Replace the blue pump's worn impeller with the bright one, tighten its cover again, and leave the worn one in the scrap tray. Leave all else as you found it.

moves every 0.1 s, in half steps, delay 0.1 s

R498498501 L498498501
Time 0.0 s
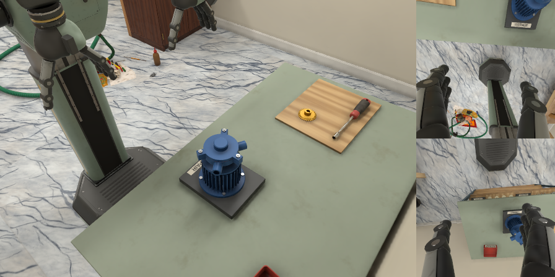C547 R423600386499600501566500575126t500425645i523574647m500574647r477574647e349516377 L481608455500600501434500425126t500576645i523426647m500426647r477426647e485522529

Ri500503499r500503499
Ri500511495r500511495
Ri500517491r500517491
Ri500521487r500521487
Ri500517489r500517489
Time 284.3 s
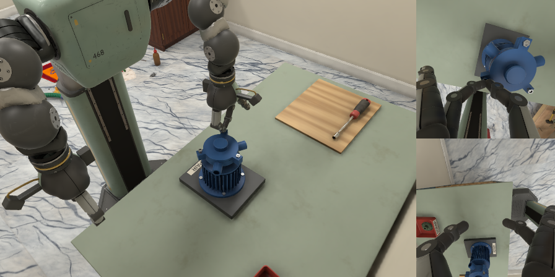C547 R433631328500600500425500566059t500461637i523602630m500537639r477603629e361547337 L502644396500600500431500427000t500508645i523408638m500495643r477405636e513535464

L502512503502614499500t500489495i500501500m500512496r500503502e503506493
L502512503502614499500t500488494i500499499m500513495r500505503e504506495
L502512503500614500500t500487494i500500499m500514495r500507504
L502510503500614500500i500499499
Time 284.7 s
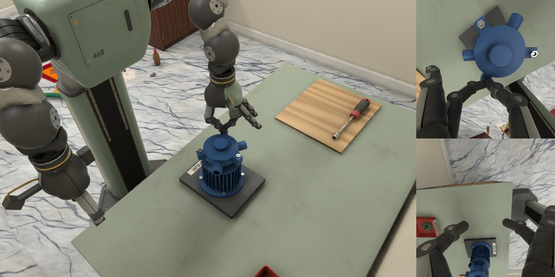C547 R433631328500600500425500566059t500461637i523602630m500537639r477603629e361548337 L502644397500600500400500501000t500508645i523413641m500496643r477411640e512534464

L502510503502606499500r500506504
L502510503502568499500i500497498r500506503
L502510503500526500500m500513494
Lr500502501
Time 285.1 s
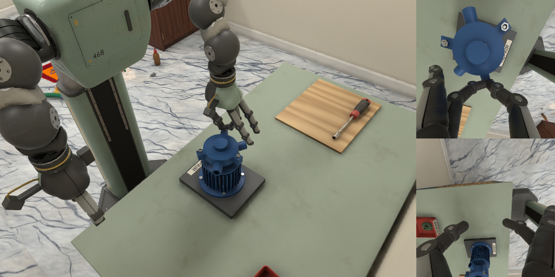C547 R433631328500600500425500566059t500461637i523602630m500537639r477603629e361548337 L502644397500600500413500550000t500508645i523415642m500496643r477419644e509531463

Lr500502501
L501508502r500503501
L501496502i500497498r500502501
L504484502500494500500r500502500
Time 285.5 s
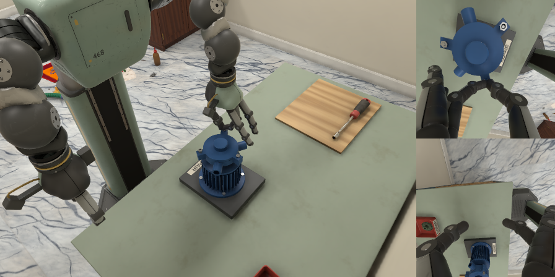C547 R433631328500600500425500566059t500461637i523602630m500537639r477603629e361548337 L503643396500600500413500549000t500507645i523414642m500495644r477422645e509531463

L504484502500456500500
L500492504500414500500
L497498507500394500500m500515493e522520500
L499500506498390501500
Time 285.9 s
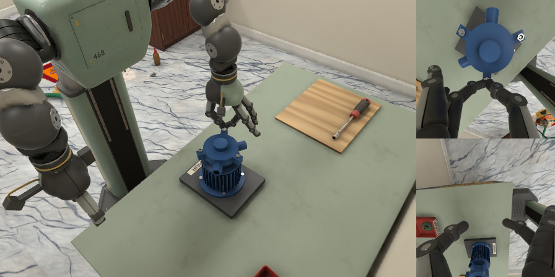C547 R433631328500600500425500566059t500461637i523602630m500537639r477603629e361548337 L503642397500600501400500499000t500507645i523414642m500495644r477423645e512533465

L499500506498388501500
L499500506500388500500e521522499
L498500504500390500500t500490495i500499499m500511495r500503502
L497500502498388501500t500497499i500501500m500501500r500505502
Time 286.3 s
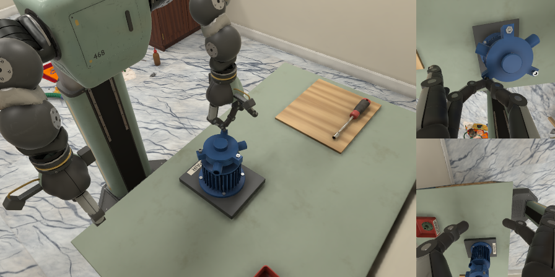C547 R433631328500600500425500566059t500461637i523602630m500537639r477603629e361547337 L503642397500600501434501425000t500507645i523414642m500495644r477423645e517538465

L498500504498390501500t500498499i500496497m500499501r500497499e518524498
L498500504500390500500t500499499i500491494r500491496
L497500502500390500500i500489492m500501499r500488494
L498500501500388500500i500490493m500501499r500490495e514522496
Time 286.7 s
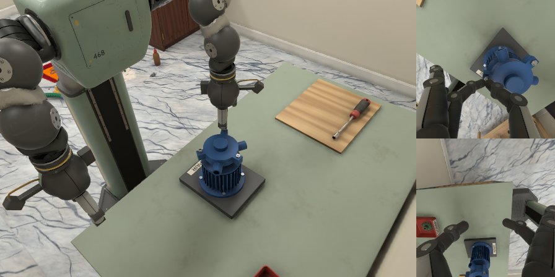C547 R433631328500600500425500566059t500461637i523602630m500537639r477603629e361548337 L502642397500600500511500401000t500508645i523413641m500493646r477418643e521543465

L499500503498388501500i500492494r500493496
L498500504498388501500
L498502504500390500500t500497499r500497498e510522494
L498500501500390500500i500494496m500502500e499506491
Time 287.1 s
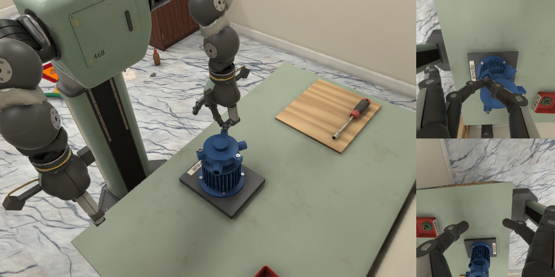C547 R433631328500600500425500566059t500461637i523602630m500537639r477603629e361548337 L502642397500600500581500442000t500508645i523410639m500493645r477411639e524548465

L497498499500390500500e496498493
L498498501498390501500
L499500503498388501500e498500497
L501500502498388501500
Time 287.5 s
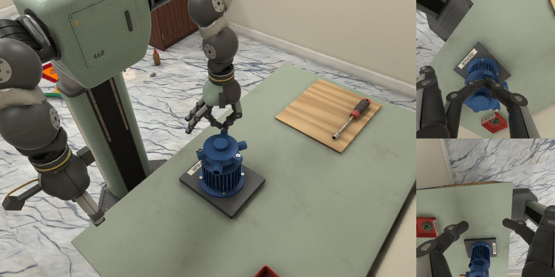C547 R433631328500600500425500566059t500461637i523602630m500537639r477603629e361548337 L502642397500600500598500521000t500508645i523406636m500493646r477410638e523548465

L501498502500390500500e500502496
L501500502498388501500e497498495
L501500502498388501500
L499500503498390501500e501502497
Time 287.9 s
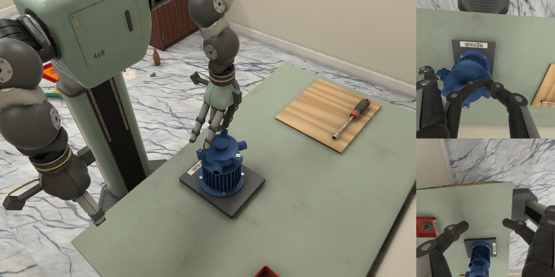C547 R433631328500600500425500566059t500461637i523602630m500537639r477603629e361547337 L502642396500600500551500586000t500508645i523406636m500493646r477410638e524548464

L502500503500388500500e495496496
L502498503500390500500t500497499
L499498503498390501500m500503499e511520498
L500502504498398501500t500496499
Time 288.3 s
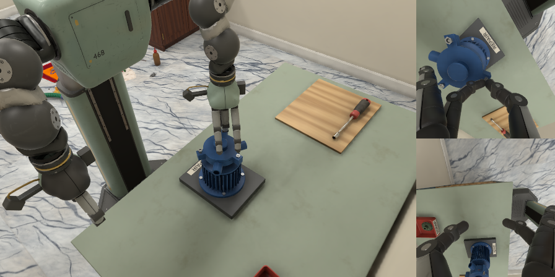C547 R433631328500600500425500566059t500461637i523602630m500537639r477603629e361548337 L503642396500600500461500592000t500508645i523406636m500493646r477410638e524550464

L500512504498434501500e513530494
L500522504500484500500
L499516503500542500500
L499516503502588499500t500493497m500509497
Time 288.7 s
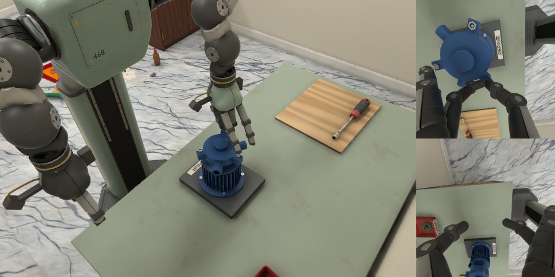C547 R433631328500600500424500566059t500461637i523602630m500537639r477603629e361547337 L503643396500600500464500593000t500507644i523406636m500493645r477410638e526553464

L498516501502610499500t500489495i500501500m500516493r500503502e488486493
L498514501502614499500t500488494i500502502m500517492r500506504
L499514503500616500500i500503502r500507504
L499514503500616500500t500489495i500502501r500507504
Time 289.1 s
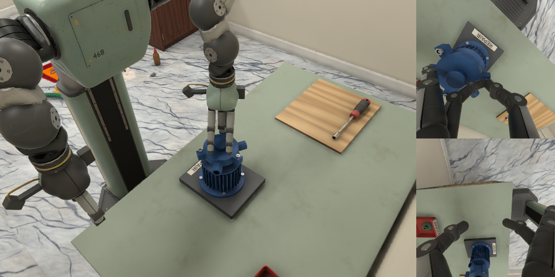C547 R433631328500600500425500566059t500461637i523602630m500537639r477603629e361548337 L502644396500600500535500594000t500506644i523409638m500493645r477414641e524549464

L499514503502612499500i500502501r500506503e487484494
L499514503502614499500i500504503r500505503e484480494
L499514503502614499500i500505503r500504502e485482495
L499514503501614502500e486484497
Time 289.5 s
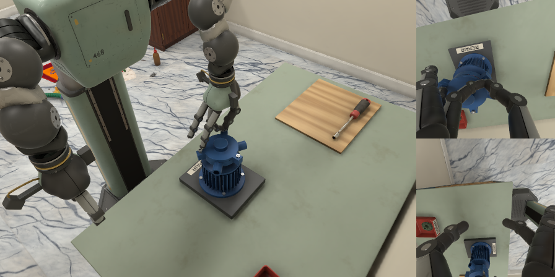C547 R433631328500600500425500566059t500461637i523602630m500537639r477603629e361548337 L502644397501600500593499537000t500506644i523412641m500493645r477421645e520543464

L499512503501614502500i500501500
L498512504502614499500i500501500
L498512504502614499500i500503501
L499512503500614500500i500504502e481482493
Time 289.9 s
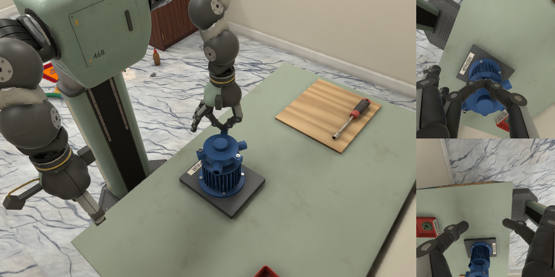C547 R433631328500600500425500566059t500461637i523602630m500537639r477603629e361548337 L502644397501600500590499457000t500506644i523416642m500493645r477422645e517539464

L499512503500614500500i500505502
L499512503502616499500i500505502
L499512503502614499500e490494492
L500512504503614501500e497500495
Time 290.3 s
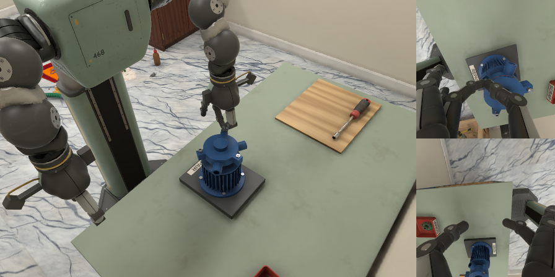C547 R433631328500600500425500566059t500461637i523602630m500537639r477603629e361548337 L503644397501600500519500402000t500505644i523422645m500493645r477422645e513535464

L500512504503616501500e507510496
L500512504502614499500e503508493
L500512504502614499500e506508494
L500512504502614499500e500504493
